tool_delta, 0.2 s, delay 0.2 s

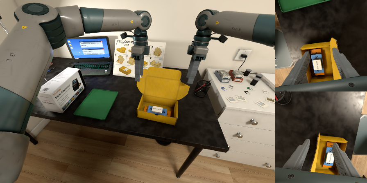R 272 339 509, -3 99 -12, -26 -12 -96, 60. L 8 344 539, -2 100 -8, 26 9 96, 60. Base. Head 12 40. Camera 559, 0 65 76, 100 0 0

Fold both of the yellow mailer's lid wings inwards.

R501499501500500500500 L504545491504501500500 B500500500 E500500
